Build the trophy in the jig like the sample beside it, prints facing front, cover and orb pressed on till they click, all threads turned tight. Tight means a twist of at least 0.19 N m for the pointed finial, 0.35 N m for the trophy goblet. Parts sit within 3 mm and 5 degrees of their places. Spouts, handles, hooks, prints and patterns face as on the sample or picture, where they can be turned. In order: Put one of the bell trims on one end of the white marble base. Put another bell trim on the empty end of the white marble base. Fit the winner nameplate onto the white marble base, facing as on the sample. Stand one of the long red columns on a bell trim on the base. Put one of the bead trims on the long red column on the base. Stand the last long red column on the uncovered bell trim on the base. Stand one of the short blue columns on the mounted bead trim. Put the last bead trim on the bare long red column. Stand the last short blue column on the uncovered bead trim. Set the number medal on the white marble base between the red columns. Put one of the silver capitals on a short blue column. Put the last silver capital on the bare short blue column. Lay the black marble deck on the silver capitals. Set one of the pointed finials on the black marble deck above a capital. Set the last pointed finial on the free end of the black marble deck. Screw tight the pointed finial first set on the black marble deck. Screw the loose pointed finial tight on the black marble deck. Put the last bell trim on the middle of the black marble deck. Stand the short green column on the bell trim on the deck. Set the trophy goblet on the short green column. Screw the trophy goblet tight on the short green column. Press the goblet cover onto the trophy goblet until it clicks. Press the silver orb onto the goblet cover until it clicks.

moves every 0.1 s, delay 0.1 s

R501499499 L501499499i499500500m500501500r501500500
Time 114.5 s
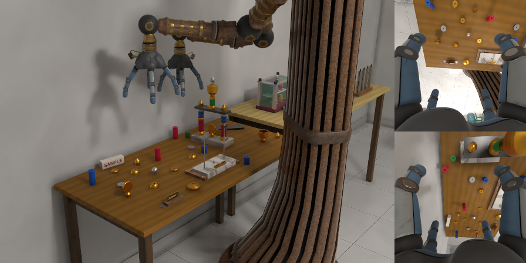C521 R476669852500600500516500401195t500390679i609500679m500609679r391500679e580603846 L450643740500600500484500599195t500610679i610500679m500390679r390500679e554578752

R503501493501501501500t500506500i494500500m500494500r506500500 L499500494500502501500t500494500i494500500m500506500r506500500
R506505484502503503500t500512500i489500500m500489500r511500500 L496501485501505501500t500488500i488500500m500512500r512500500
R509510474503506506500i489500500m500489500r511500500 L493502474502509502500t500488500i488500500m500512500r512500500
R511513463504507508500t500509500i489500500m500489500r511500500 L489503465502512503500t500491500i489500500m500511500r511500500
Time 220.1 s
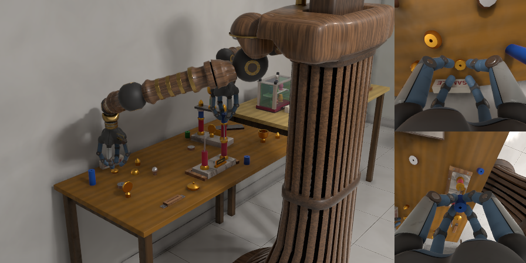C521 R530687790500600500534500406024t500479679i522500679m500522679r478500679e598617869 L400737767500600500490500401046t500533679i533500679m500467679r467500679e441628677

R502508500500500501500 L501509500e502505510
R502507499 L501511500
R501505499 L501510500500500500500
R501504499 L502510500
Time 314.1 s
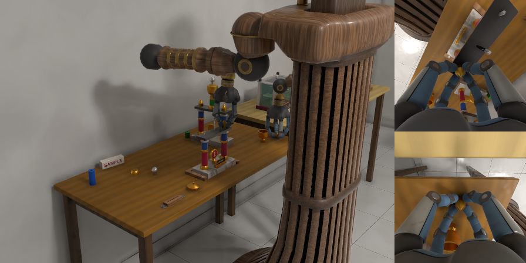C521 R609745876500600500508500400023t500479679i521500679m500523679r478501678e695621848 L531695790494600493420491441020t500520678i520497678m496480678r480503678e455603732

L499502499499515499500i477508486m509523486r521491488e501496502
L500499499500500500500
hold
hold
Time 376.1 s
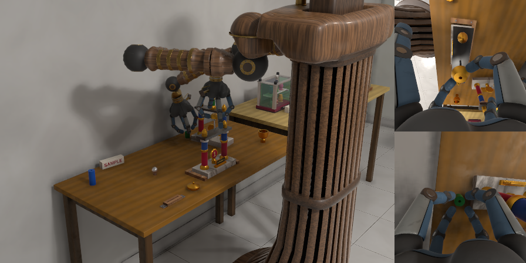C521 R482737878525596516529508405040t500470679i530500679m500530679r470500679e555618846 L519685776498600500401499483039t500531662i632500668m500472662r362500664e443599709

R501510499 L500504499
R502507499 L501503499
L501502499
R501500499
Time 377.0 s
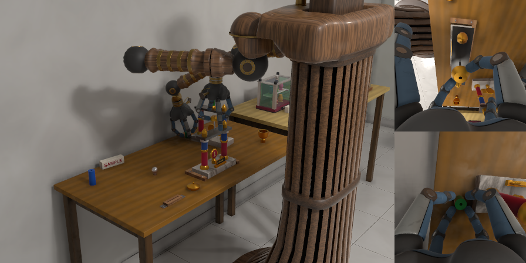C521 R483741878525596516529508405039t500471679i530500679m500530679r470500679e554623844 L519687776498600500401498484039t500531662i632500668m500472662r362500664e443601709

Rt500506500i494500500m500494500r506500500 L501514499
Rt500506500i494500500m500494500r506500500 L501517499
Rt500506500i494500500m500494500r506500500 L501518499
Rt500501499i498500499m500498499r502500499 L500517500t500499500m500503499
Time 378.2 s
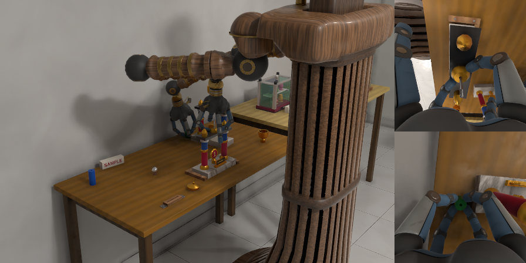C521 R483741878524596516529508405024t500479678i522500679m500522679r477500679e554623844 L519701776498600500401499484038t500531662i632500668m500473662r362500664e444609709

R501489499 Lt500501500m500499500
R500485498 L501499499t500502500m500498500
R498481497 L501493499t500503501m500497500
R496478495e493488498 L501485499t500503501m500497500e498489501
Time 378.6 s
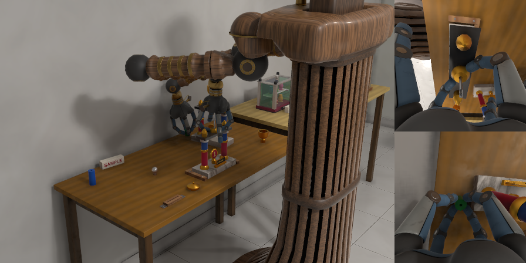C521 R482737878524596516529508405024t500479678i522500679m500522679r477500679e555620845 L519701776498600500401498483040t500532662i632500668m500472662r362500664e444609709

R493477491 L501472499i503500498m500495502r498500499
R490477488 L501462499t500501501i508500494r495500496
R489479485 L500460499i511500492r494500495
R487480482 L500463499i510500492
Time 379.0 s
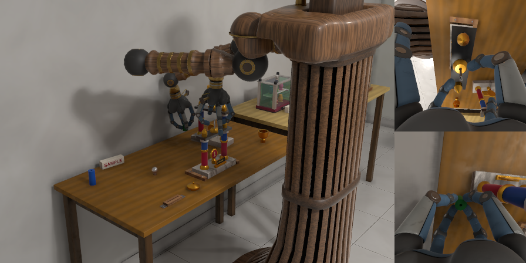C521 R479728875524596516529509405024t500479678i522500679m500522679r477500679e554613846 L519690776498600500401498483047t500534663i634500666m501467663r361500664e443602709

R488480480e491501493 L496470498i507500495m500499501r496500496e497481493
R490480478e489491492 L489478495i504500497r497500497e496484487
R493479476e490485493 L476485491i502500498e492490471
R494477472e492485495 L464491486r495500496e489495461
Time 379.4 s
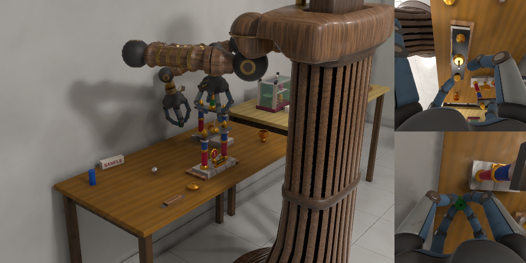C521 R474720866524596516529508405024t500479678i522500679m500522679r477500679e552608845 L516677776498600500401498484049t500534664i645500658m501466664r357500661e442593706

R497476469e495486497 L456496482e488497451
R501473466e498483499 L453501481i505500496r496500497e491500451
R505471463e501480500 L453504482500500500500i505500496r499500499e493502452
R509469460499502499500e502479501 L453505483e495503453
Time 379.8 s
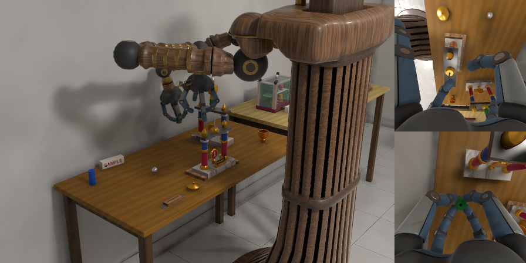C521 R472709853524596517530509405024t500479678i522500679m500522679r477500679e551599845 L498675768499600500401499484049t500534664i641500662m501466664r354500657e437592686

R513469460499503499500e503479502 L453507483e499503459
R516470460499504500500e505479503 L454508483e500503462
R519470460499504500500e505479502 L454509483r498500498e500504465
R521471460499505499500e506480502 L454511482e503504467
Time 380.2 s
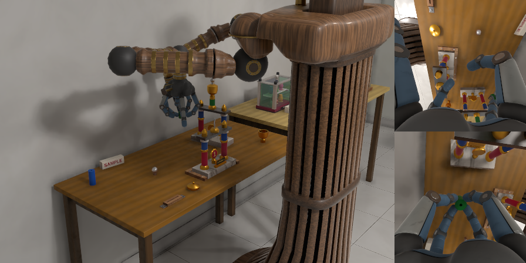C521 R477696835524596516526509404024t500479678i522500679m500522679r477500679e554587847 L477678761500600501401500484049t500534664i646500658m501466664r356500659e436593666

R522472461498506499500e505482501 L454512483500500500500
R524473461498506499500e506482501 L454513484
R525474460499506499500e505483500 L455515484
R526475460499506500500e504483499 L457516484
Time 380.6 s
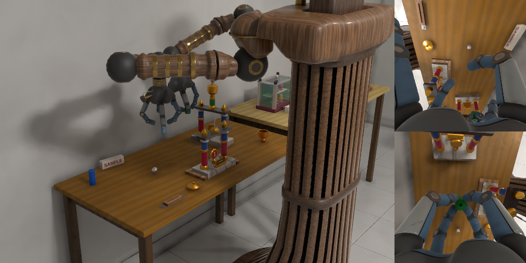C521 R487684818525596513519508402024t500479678i522500679m500522679r477500679e558576848 L456684752501600500401501484049t500534664i646500658m501466664r356500659e438595651

R528478460499506500500e505484499 L460518484
R530480461499506499500e505485499 L464520486
R531482460498505499500e503487498 L473520490
R531484460499504499500e501489497 L483520494
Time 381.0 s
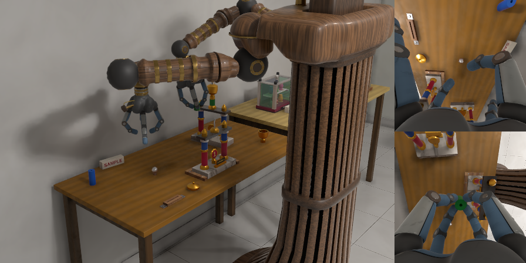C521 R499674800526596511510509401024t500479678i522500679m500522679r477500679e561567848 L437692745501600500401501484049t500534664i646500658m501466664r356500659e440599643

R531489461499504499500e499492496 L492515497
R530493464t500503499m500494497r504499498e498494496 L498509499
R526499470499502499500e496499497 L501504500
R521504477e495503498
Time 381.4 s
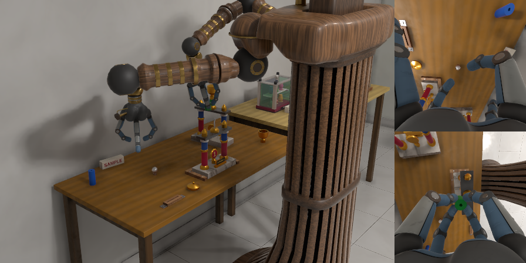C521 R512669784526596509505508400024t500479678i522500679m500522679r477500679e561561846 L432700743500600500401500484049t500534664i646500658m501466664r356500659e440603642

R514506485
R508506493
R504503497499500500500
R502501499
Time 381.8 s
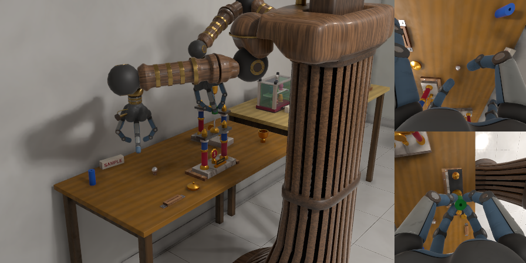C521 R518672777527596509504508400024t500478679i522500679m500522679r477500679e559562845 L432700743500600500401500484049t500534664i646500658m501466664r356500659e440603642

hold
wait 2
L501499500
R502499501
R502500501 L502498501
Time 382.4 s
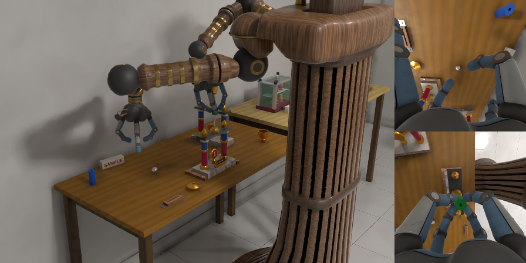C521 R518672776527596508504507400024t500478679i522500679m500522679r477500679e559563845 L432700743500600500401500484049t500534664i646500658m501466664r356500659e440603642

hold
hold
hold
Lt500503503i498500502m499496503r499500499
Lt500520512i490500508m499480512r507500506
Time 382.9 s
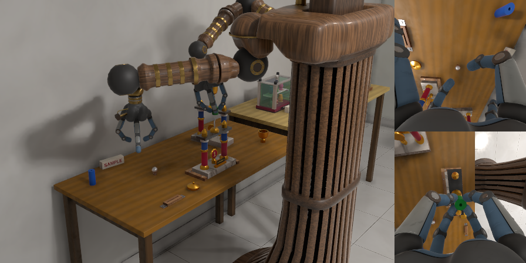C521 R518672776527596508504507400024t500478679i522500679m500522679r477500679e560563845 L432700744500600500401500484049t500534664i646500658m500466664r356500659e440603642

L501499500t500543517i477500515m500453517r520500513
Lt500560513i469500518m500435512r528500516
Lt500551504i473500514m500449504r527500514
Lt500532498m500465497r517500507
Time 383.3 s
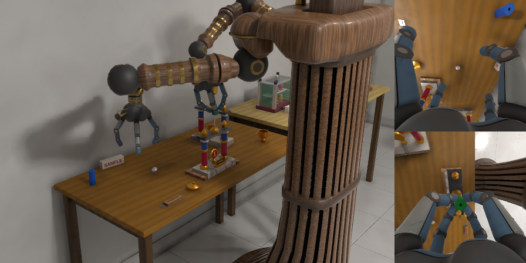C521 R518672777527596508504507400024t500478679i522500679m500522679r477500679e560563845 L432700744500600500401500484152t500585683i621500674m500413683r378500674e440603642

Lt500517497m500485497
Lt500508498
hold
Ri497500499r505501499
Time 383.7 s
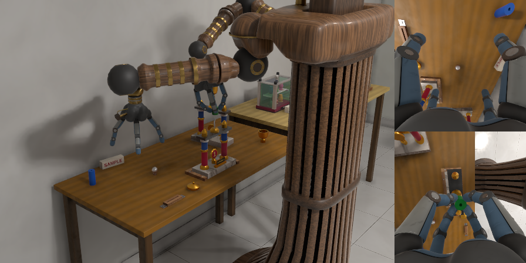C521 R518672777527596508504507400024t500478679i522500679m500522679r477500679e560563845 L432700744500600500401500484195t500609679i610500679m500391679r390500679e440603642

hold
R501501500 Lt500491500i494500500m500505500r506500500
R501503500 Lt500487500i488500500m500511500r512500500
R501506500 Lt500488500i489500500m500511500r512500500
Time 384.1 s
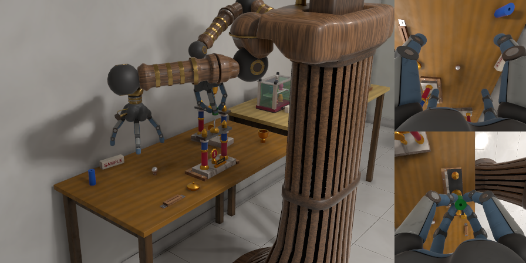C521 R518673776527596508504507400024t500478679i523499679m500522679r478500679e559563845 L432700744500600500401500484192t500605679i607500679m500393679r394500679e440603642

R501509499 Lt500492500i489500500m500510500r512500500
R501509499 Lt500495500i489500500m500510500r512500500
R501507500500500501500e496502497 Lt500496500i489500500m500510500r512500500
R501505500e497501498 Lt500495500i489500500m500510500r512500500
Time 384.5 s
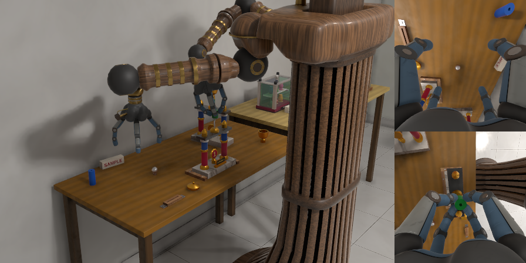C521 R518676776527596508504507400024t500478679i523499679m500522679r478500679e558566845 L432700744500600500401500484169t500594679i594500679m500405679r408500679e440603642

R502503500e498505500 Lt500493500i489500500m500510500r512500500
R502503500 Lt500492500i489500500m500511500r512500500
Rr505500497 Lt500492500i489500500m500511500r512500500
Lt500492500i489500500m500511500r512500500
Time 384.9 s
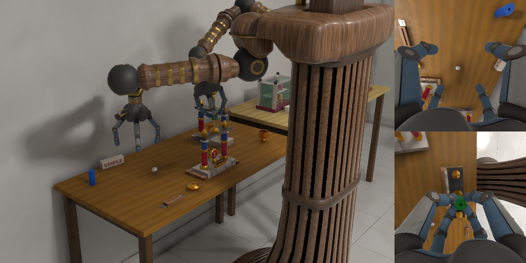C521 R518678776526596508504507400024t500478679i523499679m500522679r478500679e558566845 L432700744500600500401500484146t500586679i579500679m500420679r424500679e440603642

Lt500491500i489500500m500511500r512500500
Lt500491500i488500500m500511500r512500500
Lt500491500i488500500m500512500r512500500
Rm499495498r504499498 Lt500491500i488500500m500512500r512500500
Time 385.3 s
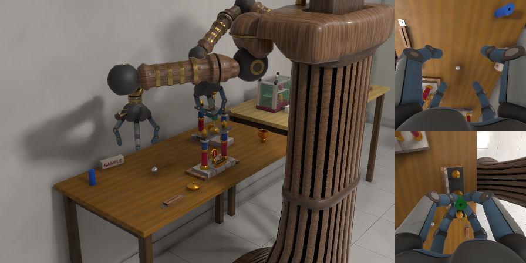C521 R518678776526596508504507400024t500478679i523499679m500522679r478500679e558566845 L432700744500600500401500484123t500575679i566500679m500432679r438500679e440603642

Lt500489500i487500500m500512500r512500500
Lt500488500i487500500m500513500r512500500
Lt500488500i487500500m500513500r512500500
Lt500488500i487500500m500513500r512500500
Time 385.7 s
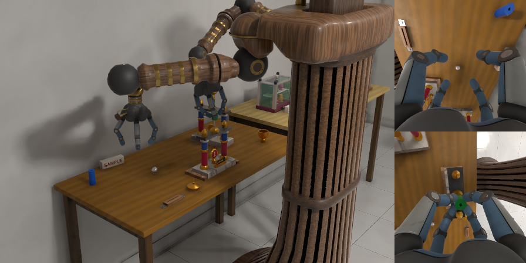C521 R518678776526596508504507400024t500478679i523500679m500522679r478500679e558566845 L432700744500600500401500484095t500562679i551500679m500447679r451500679e440603642

Lt500487500i487500500m500513500r512500500
Lt500487500i487500500m500514500r513500500
Lt500487500i488500500m500514500r506500500
R502502500 Lt500487499i493500499m500507499r506500499
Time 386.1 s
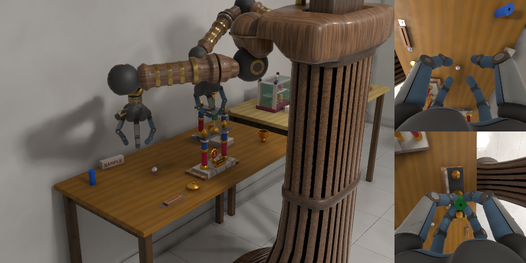C521 R518678776526596508504507400024t500478679i523500679m500522679r478500679e558566845 L432700744500600500401500484064t500546679i536500680m500462680r465500679e440603642

R502505500 Lt500487500i495500499m500506499r503500500
R501509500 Lt500498499i495500498m500505498r505500499
R501513500 Lt500500499i494500498m500507498r506500498
R502515500 Lt500497500i500501500m500501500r501500500
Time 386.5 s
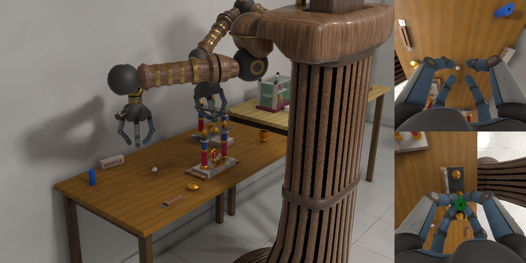C521 R518681776526596508504507400023t500479679i523500679m500521679r478499678e557568845 L432700744500600500401500484045t500535679i529500678m500470678r470500679e440603642

R502518500e494511498 Lt500496499i499500499m500501499r502500499
R502518501i495500498r502501499 Li499500499m500501499r502500499
R502512501 Lt500500501i502500501m500498501r498500501
R502505500 Lt500501501i501500501m500499501r499500501
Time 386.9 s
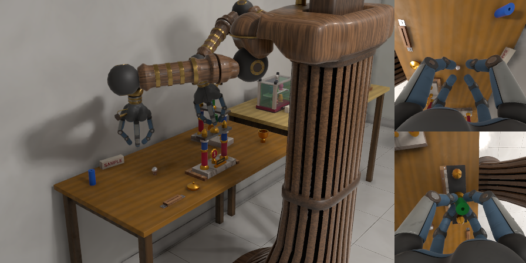C521 R518688776527596508504507400023t500479679i523500679m499522679r478499678e555572845 L432700744500600500401500484039t500532677i527500677m500473677r473500677e440603642

R502501500 Lt500499500i499500500m500501500r502500500
Ri495499498m501496498r503501499 Lt500497499i497500499m500503499
Lt500500501i501500500m500499500r499500500
Ri496499498 Lt500498499i498500499m500502499r501500499
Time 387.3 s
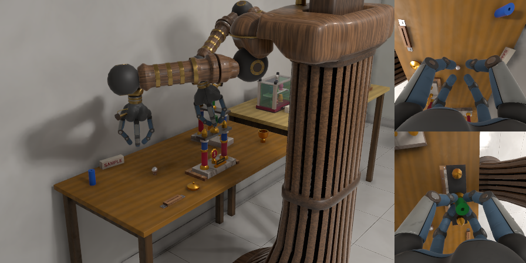C521 R518688776526596508504507400024t500479679i523500679m499522679r478499678e555573845 L432700744500600500401500484038t500531678i527500678m500473678r474500678e440603642

Rt500501499i499500499m501498499r501500499 Lt500499501i503500501m500497501r496500501
R502500500t500499500i501500500m499500500r500499500
Ri501500500m500501500r499500500 Lt500500501
R502498500t500498500i502500500m500502500r498500500
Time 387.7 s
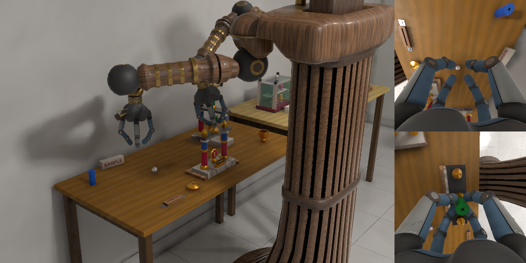C521 R518688776526596508504507400025t500478679i523500679m499522679r478499678e555573845 L432700744500600500401500484039t500530679i528500678m500472678r471500678e440603642

R502493500t500497500i503500500m500503500r497500500
R501488500t500499500i501500500m500501500r499500500
R501481500t500494500i506500500m500506500r494500500
R502475501t500489500i511500500m501511500r488500500e506484500
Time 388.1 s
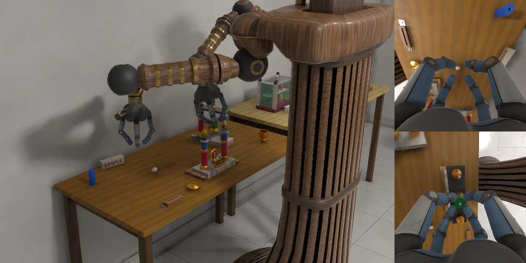C521 R518685776526596508504507400030t500475679i526500679m499525679r475499679e556571845 L432700744500600500401500484040t500530679i529500678m500470678r470500679e440603642

R506477506500499501500t500484500i516500500m501516500r483501500
R512484511t500485500i515500500m501515500r485501500
R520493522499498501500
R528499532499497502500e537495523
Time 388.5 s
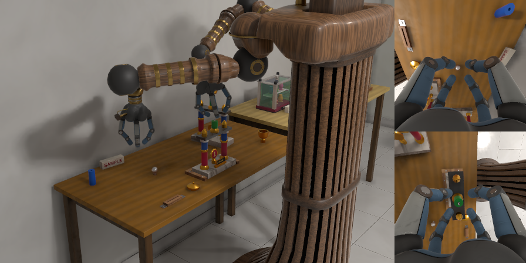C521 R521677780525596508505507400062t500459679i541500679m500540679r459500678e561564847 L432700743500600501401500484040t500530679i529500678m500470678r470500679e440603642

R533505537499497502500e546509531
R534508538499497503500m500501500e551518533
R534511538498497503500e552512527
R534513538499496503500e551504520
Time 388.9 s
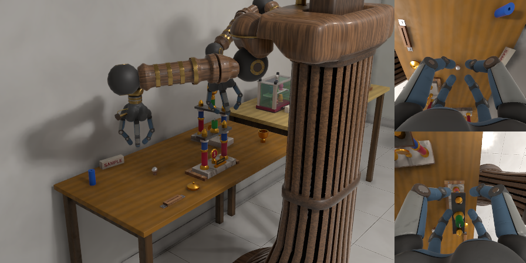C521 R534679796520598507510505401068t500456679i544500679m500543679r456500678e581567860 L432700744500600500401500484040t500530679i529500678m500470678r470500679e440603642

R534514537499496503500e551503516
R533514537499496503500e551504513
R533515538499496503500e553504511
R533516537499496503500e553505508
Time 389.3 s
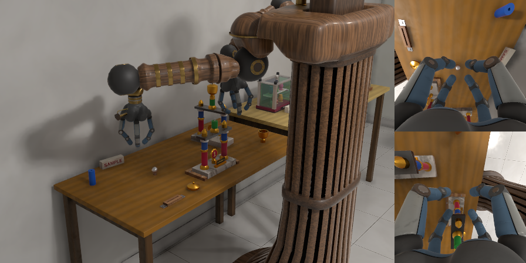C521 R548686813515599506516503401068t500456679i544500679m500544679r456500678e605568868 L432700744500600501401500484040t500530679i529500678m500470678r470500679e440603642

R533517536499496503500e553505505
R533518536499496503500e552506502
R532519536499497503500e551506500
R531520536499497504500e548507497
